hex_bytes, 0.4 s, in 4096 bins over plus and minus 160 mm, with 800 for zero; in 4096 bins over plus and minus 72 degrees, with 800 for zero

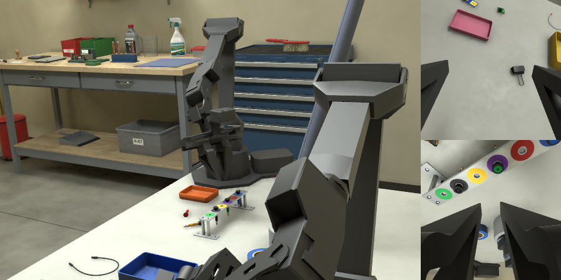R 0 439 1232, 23 87 -43, 87 1 49, 15. L -88 352 494, -71 57 42, 35 -24 91, 66. Camera 551, -2 27 96, 100 6 0

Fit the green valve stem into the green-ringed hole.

91E85E81E80C7ED81E840800800800800800800000
